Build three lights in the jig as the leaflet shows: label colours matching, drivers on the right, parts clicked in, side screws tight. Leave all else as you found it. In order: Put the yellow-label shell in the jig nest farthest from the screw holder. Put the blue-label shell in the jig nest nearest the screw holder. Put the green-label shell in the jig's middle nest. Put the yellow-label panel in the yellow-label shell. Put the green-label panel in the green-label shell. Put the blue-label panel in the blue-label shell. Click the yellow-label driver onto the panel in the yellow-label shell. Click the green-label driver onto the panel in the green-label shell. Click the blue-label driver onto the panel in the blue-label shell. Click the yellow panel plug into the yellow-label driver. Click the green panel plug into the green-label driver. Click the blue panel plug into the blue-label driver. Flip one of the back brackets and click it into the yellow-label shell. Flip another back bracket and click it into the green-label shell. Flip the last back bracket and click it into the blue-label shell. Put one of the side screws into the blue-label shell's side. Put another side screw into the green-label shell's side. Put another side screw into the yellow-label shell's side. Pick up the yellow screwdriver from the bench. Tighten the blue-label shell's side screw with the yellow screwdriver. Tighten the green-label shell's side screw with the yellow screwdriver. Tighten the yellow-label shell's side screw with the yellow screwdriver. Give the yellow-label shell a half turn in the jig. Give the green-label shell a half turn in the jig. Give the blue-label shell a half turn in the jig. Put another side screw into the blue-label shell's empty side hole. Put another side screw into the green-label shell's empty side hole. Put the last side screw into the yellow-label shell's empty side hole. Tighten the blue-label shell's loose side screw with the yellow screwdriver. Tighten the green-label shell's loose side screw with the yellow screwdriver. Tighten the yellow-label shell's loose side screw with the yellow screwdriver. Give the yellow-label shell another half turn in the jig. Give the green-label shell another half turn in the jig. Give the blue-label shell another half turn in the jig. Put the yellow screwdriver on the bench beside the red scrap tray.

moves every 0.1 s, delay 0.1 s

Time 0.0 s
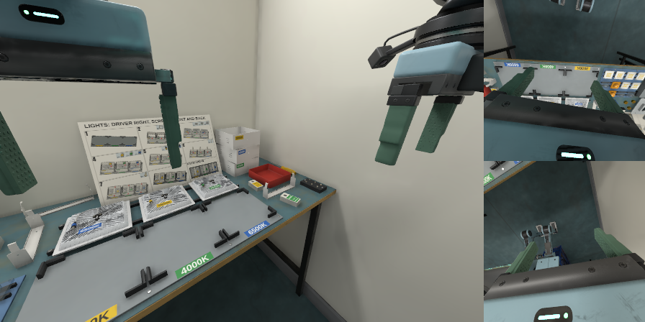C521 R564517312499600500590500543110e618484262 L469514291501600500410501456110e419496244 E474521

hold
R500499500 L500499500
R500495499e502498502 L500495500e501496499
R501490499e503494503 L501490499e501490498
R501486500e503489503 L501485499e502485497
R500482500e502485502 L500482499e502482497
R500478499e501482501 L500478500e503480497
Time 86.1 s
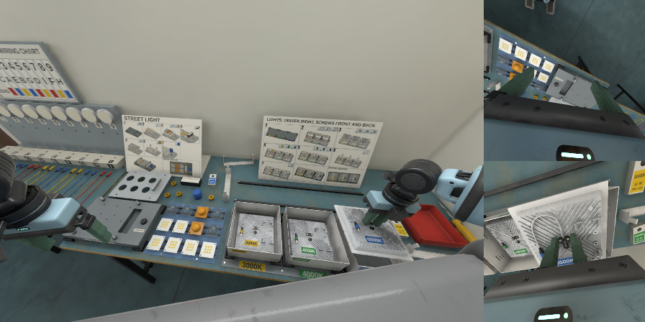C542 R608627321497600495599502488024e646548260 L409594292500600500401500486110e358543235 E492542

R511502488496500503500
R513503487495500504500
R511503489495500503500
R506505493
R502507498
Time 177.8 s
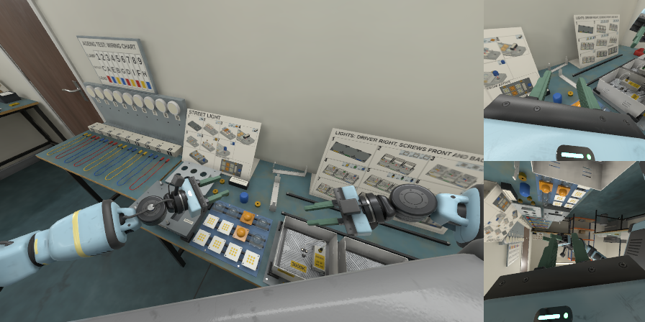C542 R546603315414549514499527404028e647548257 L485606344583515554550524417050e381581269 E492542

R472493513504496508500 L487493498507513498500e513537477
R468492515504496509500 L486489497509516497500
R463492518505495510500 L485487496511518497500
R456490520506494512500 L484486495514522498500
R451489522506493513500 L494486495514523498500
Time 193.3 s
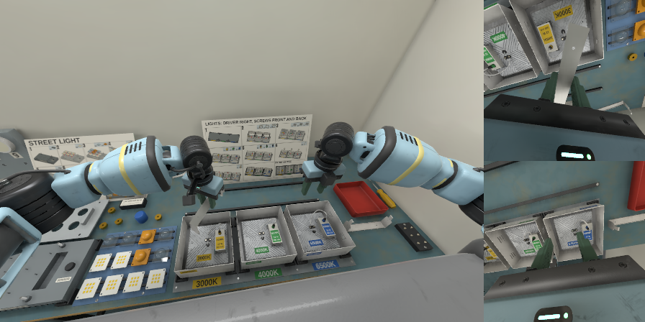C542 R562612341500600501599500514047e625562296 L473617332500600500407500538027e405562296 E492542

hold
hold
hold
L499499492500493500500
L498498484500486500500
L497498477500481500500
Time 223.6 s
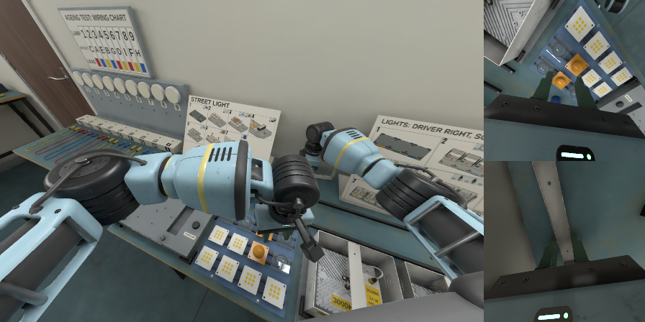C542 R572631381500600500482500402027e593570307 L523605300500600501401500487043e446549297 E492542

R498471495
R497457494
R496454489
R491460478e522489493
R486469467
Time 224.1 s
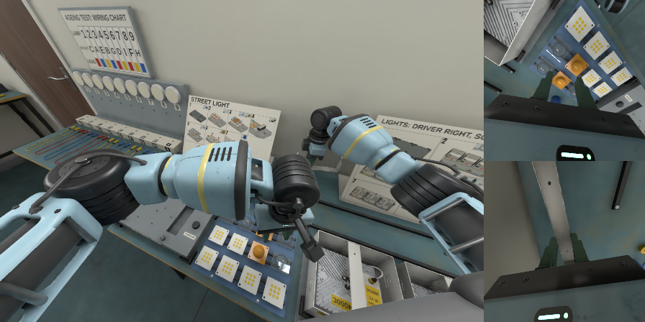C542 R570613376500600500482500402027e598566306 L523605300500600501401500487043e446549297 E492542

R484476460
R483478458
R482479458
R483481459e515493492
R486484466500500500500e514488494
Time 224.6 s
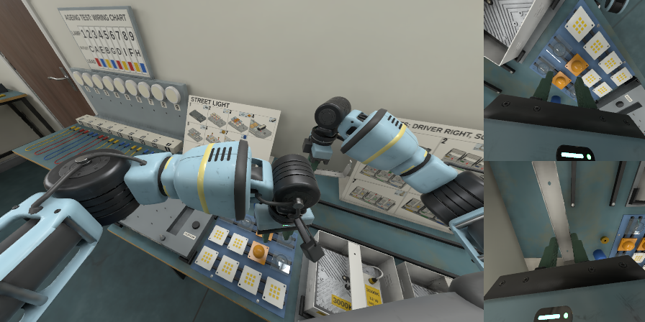C542 R561600355500600500482500402027e610565300 L523605300500600501401500487043e446549297 E492542

R490487475e509490497
R494494487
R497498496
hold
R500500500
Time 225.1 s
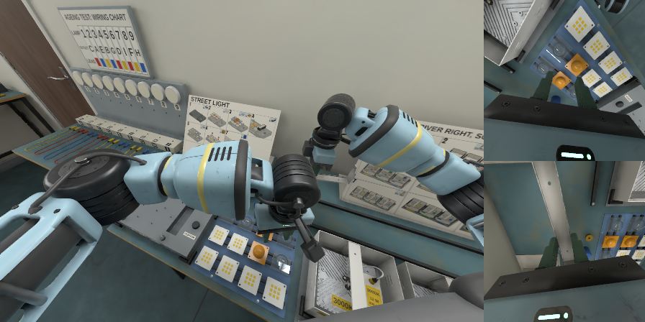C542 R557595346500600500482500402027e614561298 L523604300500600501401500487043e446549297 E492542

hold
R500494500e497501499 L500494500501500500500e501493499
R500484501e493499498 L500485500e501483496
R500475501501500500500e491492497 L500477501501500500500e501473494
R500471500501500500500e490488496 L500473501501500500500e501469493
R500471500501500500500e490486496 L500473500e501469492
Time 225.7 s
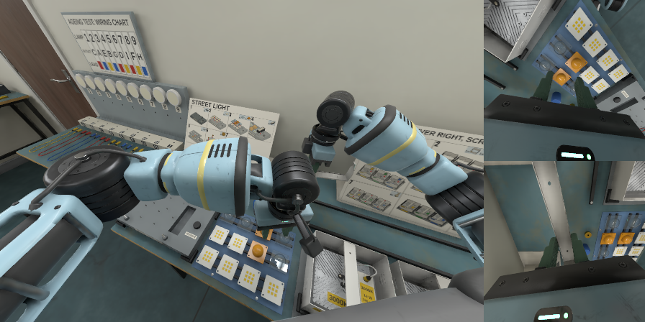C542 R557594349500600501482501402027e612565300 L522604303500600502401500487043e446548298 E492542

R500475500e491484495 L500475500e501471491
R500479500e491484494 L499479500500500501500e501474490
R500481500e491484492 L500481500e502475489
R500483500e489486491 L501483499500500500500e502476487
R500488499e487488489 L500486499499500499500e501478486
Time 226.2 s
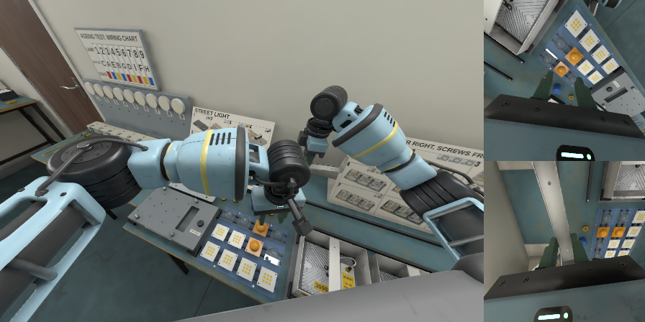C542 R555594358499600502482502402027e605570306 L521604312499600503401500487043e445546302 E492542

R500496499499500499500e488491489 L500493499498500499500e502484486
R500505500498500499500e492498494 L500502499
R500507500 L500505499499500500500
hold
hold
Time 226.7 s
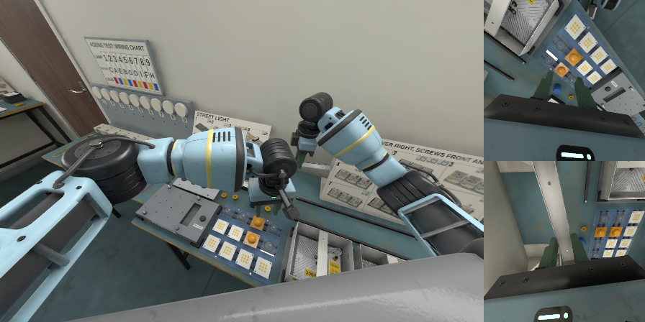C542 R554602366500600499482499402027e599576311 L520610320500600500401500487043e445548306 E492542

hold
B500499499
B500497494
B500494486
B500491476
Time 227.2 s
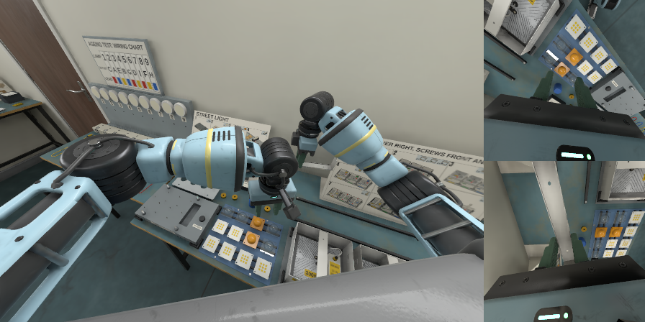C542 R554600366500600500482500402027e600575311 L520609320500600501401500487043e445548306 E492542

B499487466
B499483458
B499480451
B498477444
B498475437
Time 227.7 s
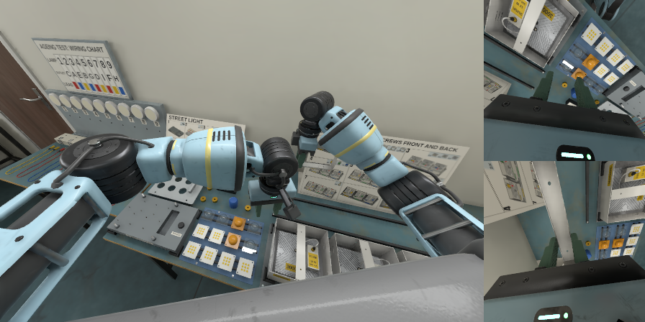C542 R554600366500600500482500402027e600575311 L520609320500600501401500487043e445548306 E492542

B498473431
B498471427
B497469423
B497468420
B497468419
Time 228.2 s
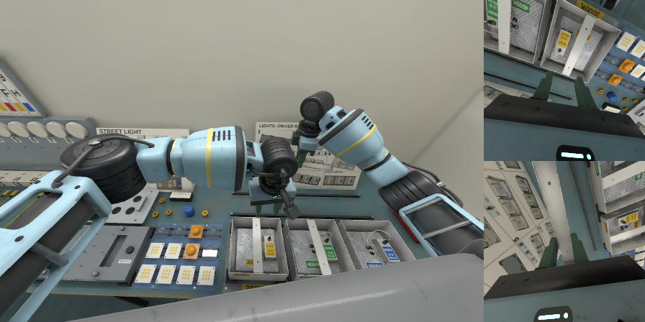C542 R554600366500600500482500402027e604575307 L520609320500600501401500487043e449548307 E492542

B497467418
B497467419
B497468421
B497470423
B497471427
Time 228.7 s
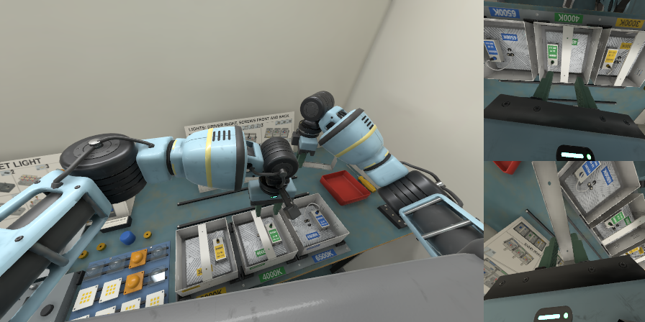C542 R554600366500600500482500402027e603575308 L520609320500600501401500487043e448548307 E492542

B498473431
B498475437
B498477443
B499480451
B500484459
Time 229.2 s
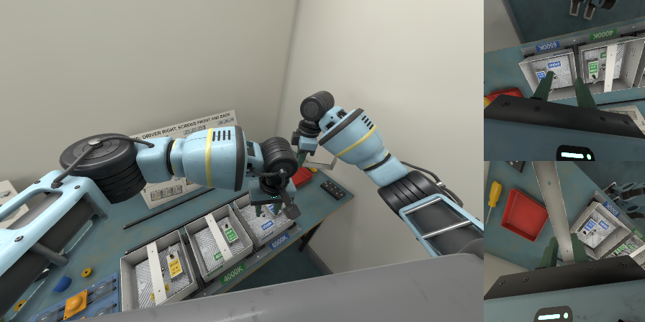C542 R554600366500600500482500402027e601575309 L520609320500600501401500487043e447548307 E492542

B500487467
B499490476
B499494485
hold
hold
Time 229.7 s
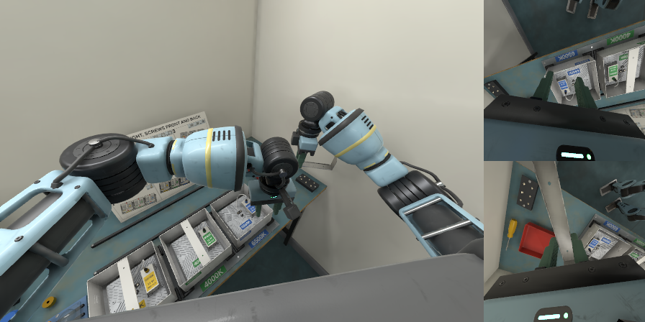C542 R554600366500600500482500402027e599575311 L520609320500600501401500487043e444548306 E492542

hold
hold
hold
hold
hold
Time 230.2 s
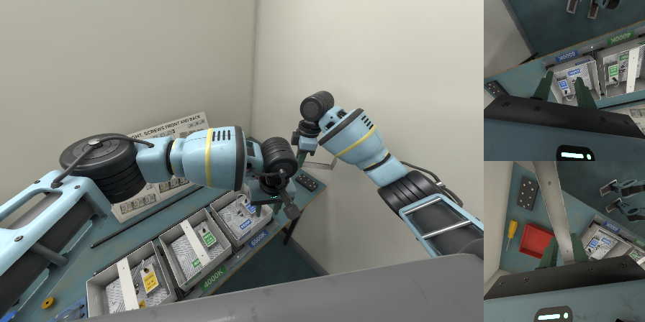C542 R554600366500600500482500402027e599575311 L520609320500600501401500487043e445548306 E492542

hold
R488499493503497508500e511500494 L492499500496496492508
R475498485506493517500e523500487 L484498500492492484500
R466497479508491523500e527506482 L476496501490489478500
R461496476509490527500e523515478 L474495501488487475500
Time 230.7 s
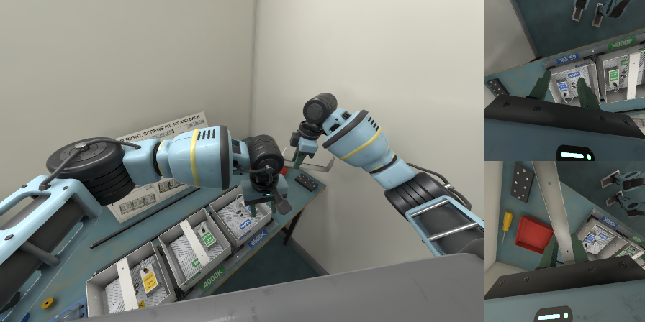C542 R549600363488599504486503401027e604575308 L516609320512599496402511481051e435551305 E492542

R460495474509489528500 L473495502487487474500
R461493474509489528500 L473493503488487474500
R461494473509488529500 L473493503487487474500
R461493473510489529500 L472492503487487473500
R462492473510489528500 L472492503488487473500
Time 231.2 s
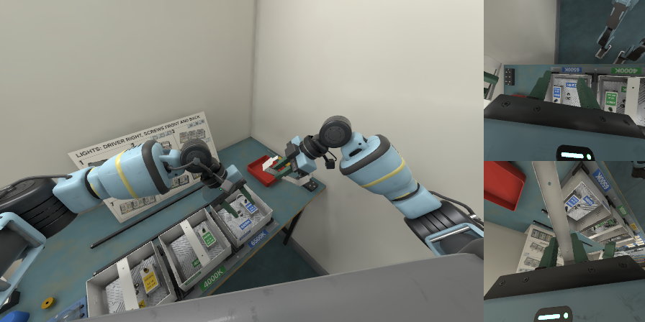C542 R528598349440579512502516401027e613586295 L502605321558580484425546453051e403567294 E492542

R462492473510489528500 L471492504488486474500
R463492473509489528500 L471491505487487474500
R465492473509489528500 L471491505487487473500
R466492473509489528500 L471491506487487473500
R467492473509490527500 L474491506488487474500
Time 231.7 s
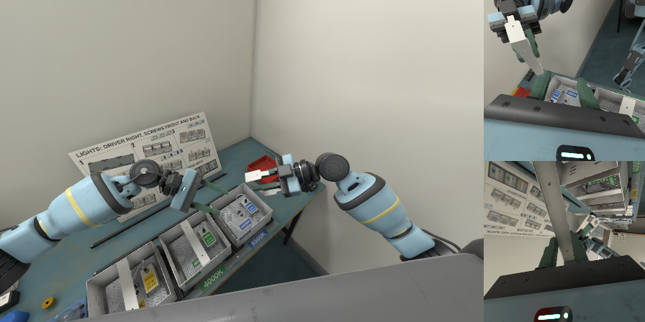C542 R506593333405531504508538408027e607608278 L484600324594534492472559424051e383586267 E492542

R473493477508492523500 L491491507489488476500
R480494482506494517500 L510492507490490479500
R489497490503496509500 L526495505494495487500e516519501
R497499497501498503500 L530498503e515509510
L520499501500500499500e510503508
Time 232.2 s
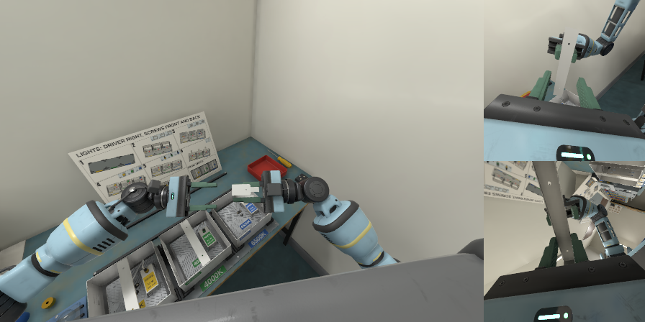C542 R495590323400500494505550413027e596617271 L486597327600500506505550413051e388597262 E492542

L507500500
hold
hold
hold
hold
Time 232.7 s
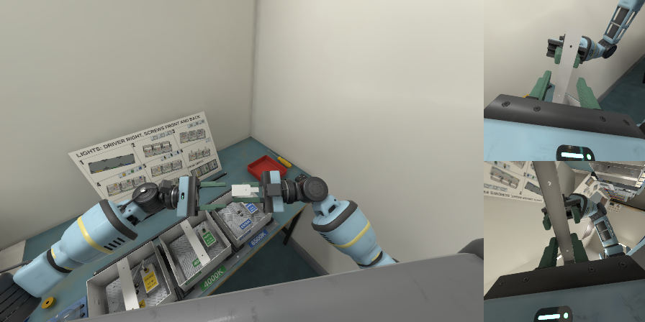C542 R495590324400500494505550413027e596617271 L490597327600500506505550413051e389597263 E492542

R500500500 L508501501499500500490
L516501502499500499500
L519501502
L516500502
L509500501
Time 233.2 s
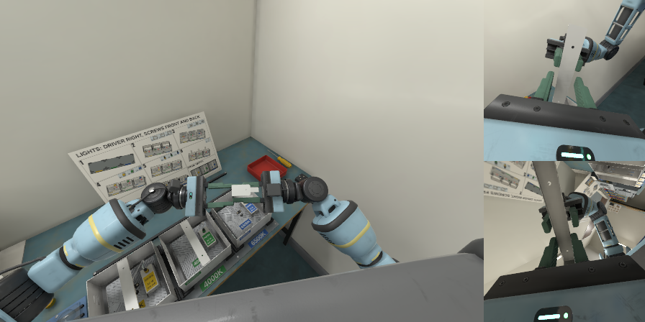C542 R495590324400500494505550413027e596617271 L496597328600499506505549413041e392599265 E492542

L503500500
hold
L500500500500500500460
hold
hold
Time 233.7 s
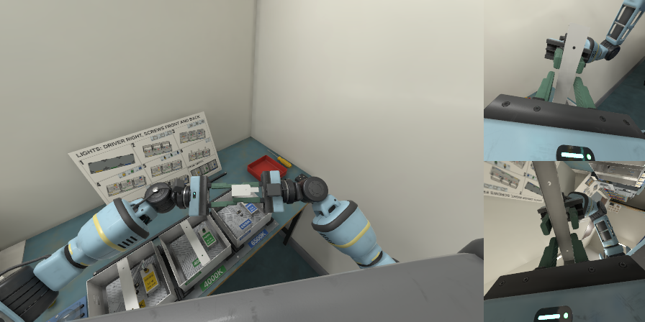C542 R495590324400500494505550414027e596617271 L498597328600499506505549413027e393599266 E492542

L500499500
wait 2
R500501500500500500520
hold
R500500500
hold
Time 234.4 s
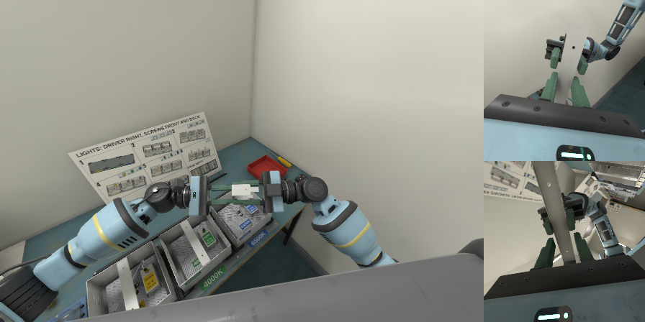C542 R495590324400500494505550414045e596617271 L498597328600499506505549413027e393599266 E492542

R508500500
R523500501
R535501501502499498500 L495502500500501503500
R541504499505497496500 L485505501501502509500
R530507497509493492500 L486508504503504516500
